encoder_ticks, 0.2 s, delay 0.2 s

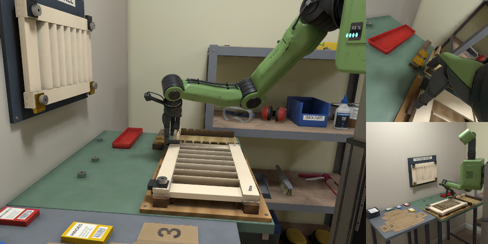R joints 11 36 87 -110 105, 411 -493 66, 3 0 -100, -43 -90 -2, 96, tips 15 -12 123, 24 106 124, 7 106 126, -10 41 66. Torso joints 793. Base. Camera 745 459 364, -37 -90 -23, -93 37 4
2178,2456,3044,793,3241,96,15,-12,123,24,106,124,7,106,126,-10,41,66,793,0,0,2048

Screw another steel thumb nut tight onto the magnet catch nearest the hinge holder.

2194,2456,3058,791,3187,81,15,4,124,24,91,125,7,95,125,-10,41,66,793,0,0,2048
